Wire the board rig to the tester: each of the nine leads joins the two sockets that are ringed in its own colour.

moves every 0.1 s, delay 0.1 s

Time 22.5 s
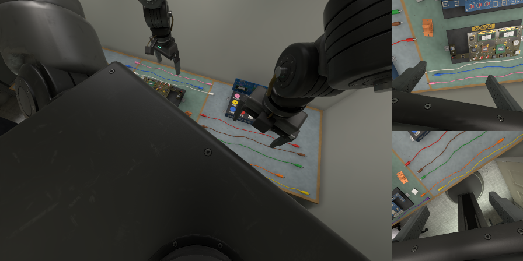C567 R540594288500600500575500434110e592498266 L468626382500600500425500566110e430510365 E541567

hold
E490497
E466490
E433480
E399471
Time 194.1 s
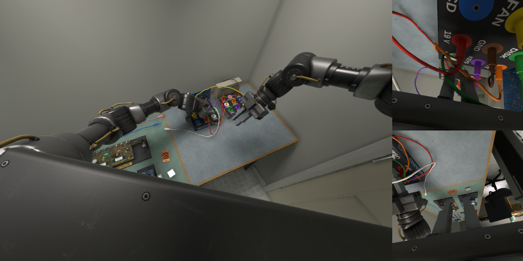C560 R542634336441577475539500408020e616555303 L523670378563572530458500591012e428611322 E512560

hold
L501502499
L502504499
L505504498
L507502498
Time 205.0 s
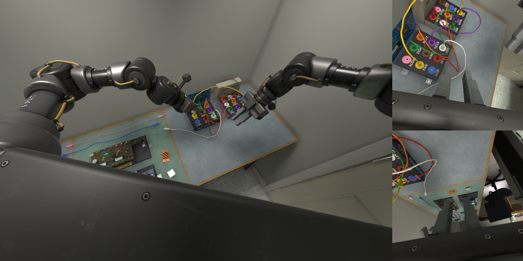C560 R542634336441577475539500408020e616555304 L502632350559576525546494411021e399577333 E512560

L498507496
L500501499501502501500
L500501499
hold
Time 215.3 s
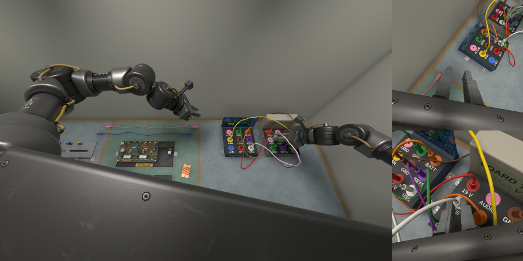C560 R603670336457582538567500574011e646585255 L502634349559577525539500408021e398578332 E512560

R500507500
R500507500
R500510500
R500512500
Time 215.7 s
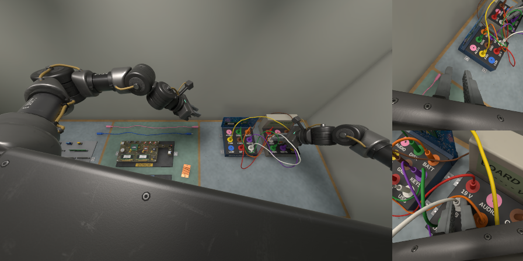C560 R603673337457582539567500574012e645587256 L502634349559577525539500408021e398578332 E512560

R500515500
R500516499
R500516499
R500516499
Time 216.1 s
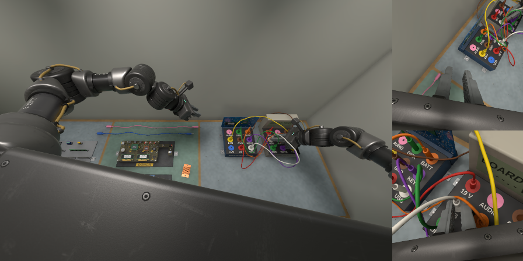C560 R603675338456580540567499574012e645589257 L502634350559576525539500408021e399578333 E512560

R501512499
R501506499
R501503499
R501502499
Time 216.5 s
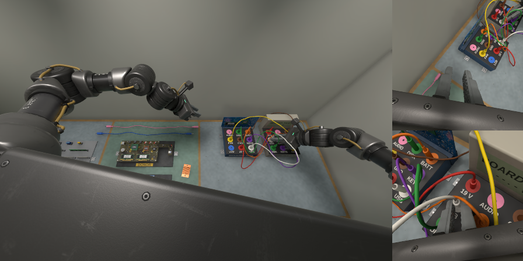C560 R603675337456581539567500574011e645588256 L502634349559577525539500408021e399578332 E512560

R500501499
hold
hold
R500506499
R500511499
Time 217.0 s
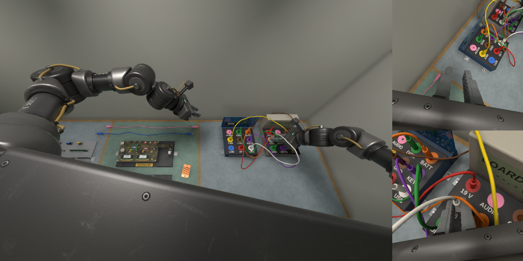C560 R603675337457581539567500574011e644588256 L502634349559577525539500408021e398578332 E512560

R500515499
R500518499
R501520499
R500517499
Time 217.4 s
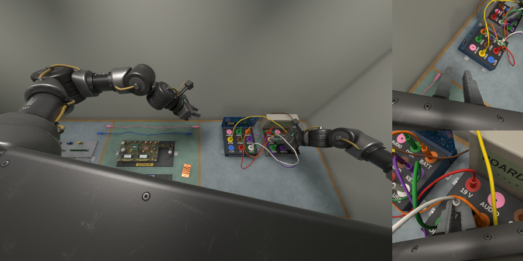C560 R603676338456580540567499574012e644590257 L502634350559576525539500408021e399578333 E512560

R500509499
R500502499
R500499499
R500497500
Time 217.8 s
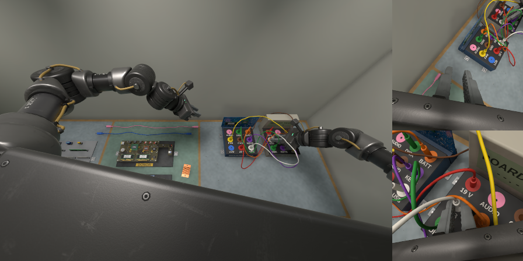C560 R603676336457581539567500574011e644589255 L502634349559577525539500408021e398578332 E512560

hold
hold
hold
hold
R500497500500500500510
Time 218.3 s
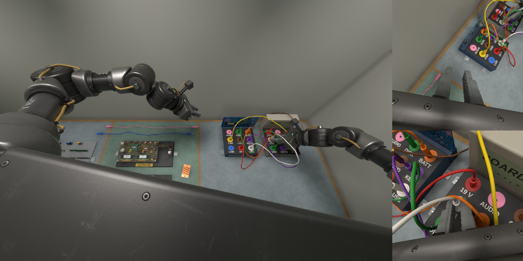C560 R602676336457582538567500574011e644589256 L502634349559577525539500408021e398578332 E512560

R500497500500500500506
hold
hold
R500500498500500500500 L498502500500501499503
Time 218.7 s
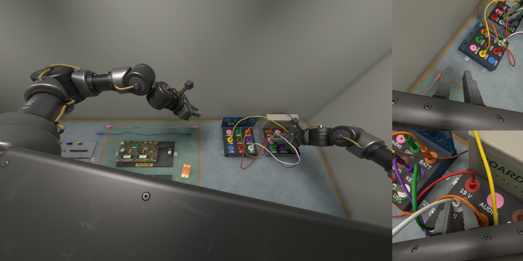C560 R603675337457582539567500574017e644588256 L502634349559577525539500408021e398578332 E512560

R502498497 L488511499501504497500
R504494496 L476523498502508493500
R506487493 L465538498503509491500
R508480490 L461548498503509491500
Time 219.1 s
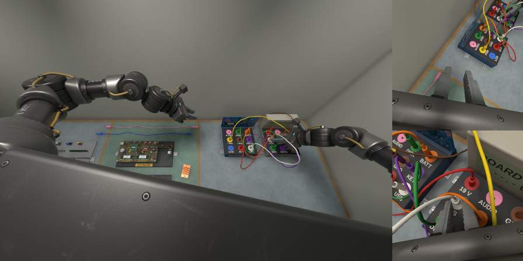C560 R604673335457582539567500574017e645587254 L494642349566572521531499405024e387584323 E512560

R513474487 L464558498503508492500
R516469486 L473563498503507493500
R514459489500498500500 L483563499
R508449492501494498500 L491558499501502498500
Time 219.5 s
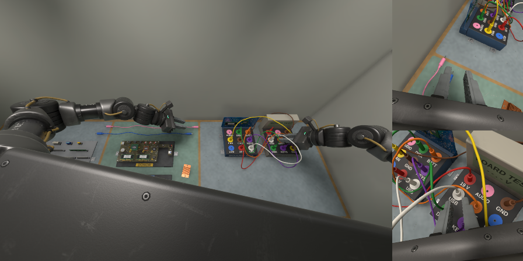C560 R609661331457582539567500575017e651579248 L483665348574565517523500403024e380594312 E512560

R501441493504480494500 L496547499
R496439491507465490500e507466506 L498537499
R490447489510453488500e503469516 L499520500
R486459488511448488503e499474521 L500508500
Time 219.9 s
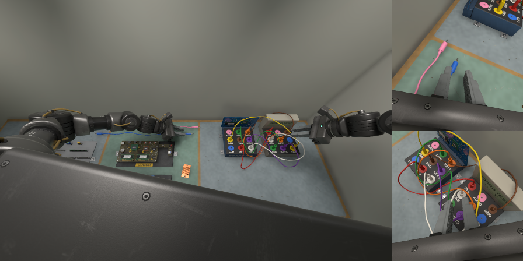C560 R609639327454584529533486593017e654567249 L482680348575564516522500402024e385602309 E512560

R480471487513446491500
R476478487515446493500
R472485486517446496500
R470488486519447498500
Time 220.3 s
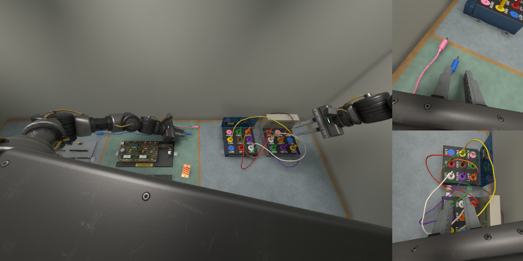C560 R600629322449585510463468587020e652561256 L482680348575565517522500402024e384602309 E512560

R469492485521448501500
R469494485522450503500
R468497484524451504500
R468498483526452504500
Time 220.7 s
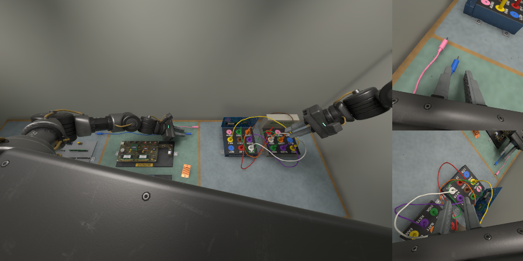C560 R588627316444583499422448534020e651561261 L482680348575565517522500402024e384602309 E512560

R467501482528453505500e499499502
R468501482529455506500e499502502
R469503482530456506500e500503498
R470504482532457506500
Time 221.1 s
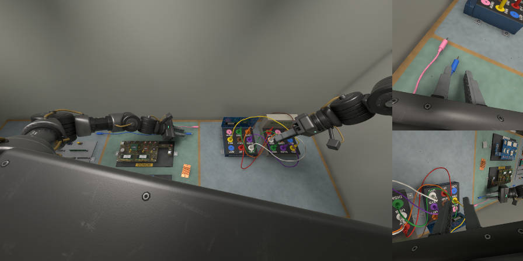C560 R576627310441581495426444463020e650562262 L482680348575565517522500402024e385602309 E512560

R472507481533457506500
R473507482535458506500
R474510482536459505500
R477513482535461505500
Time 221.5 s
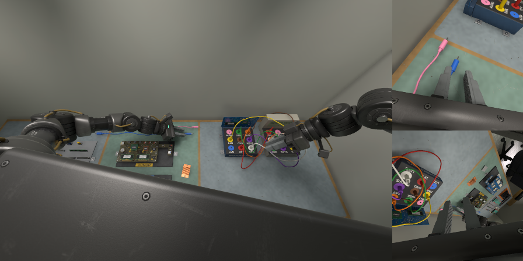C560 R565630303438578497467470411020e650565260 L482680348575565517522500402024e384602309 E512560

R481521485529468503500
R486525489522478502500
R492520494512488501500
R497509497
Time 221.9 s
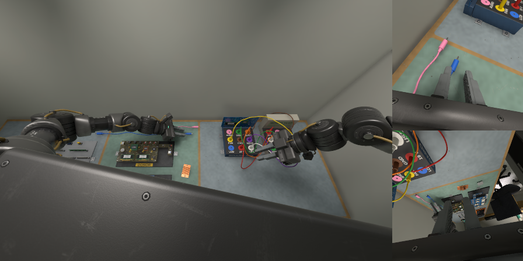C560 R559638298436577500499499400020e650571259 L482680348575565517522500402024e384602309 E512560

hold
hold
L506506504
L512512507500501500500
L516516507
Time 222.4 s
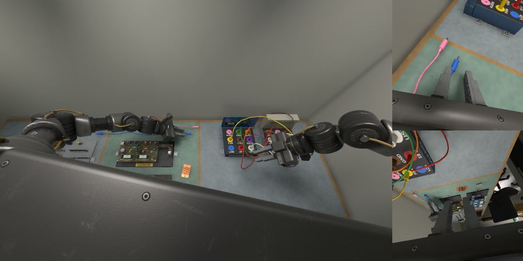C560 R559638298436577500500500400020e650572259 L484681349575564517522500402024e387603311 E512560

L515516505
L510514502
L505511501
hold
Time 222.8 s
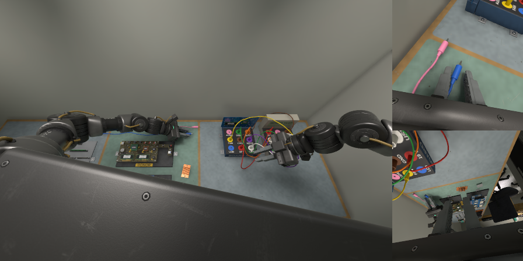C560 R559639298436577500500500400020e649572259 L488687351575565516521500402024e393607311 E512560

L501502500
hold
L501502500500500500476
hold
hold
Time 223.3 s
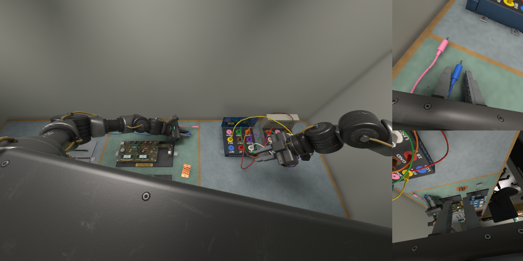C560 R559639298436577500500500400020e649572259 L489688351575564516521500402024e393607312 E512560

hold
hold
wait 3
L501486500
L502470500
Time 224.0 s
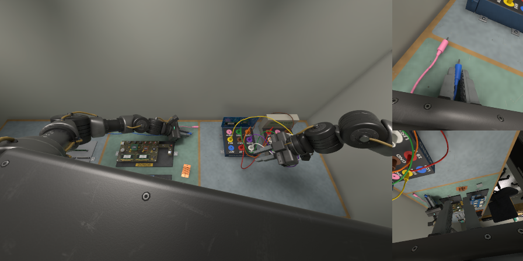C560 R559639298436577500500500400020e650572259 L489688351575564516521500402012e393607312 E512560

L506451501497497499500e485476509
L511444499493494499500
L523439499487488498500
L534441499481484497500
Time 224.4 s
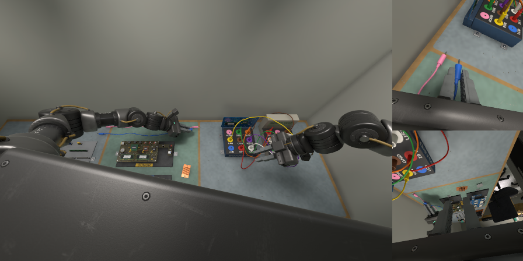C560 R559639298436577500500500400020e650572259 L492670351574565517527494404012e388598315 E512560

L546447499477480496500
L553453500474477496500
L559460499472474496500
L562464500471472496500
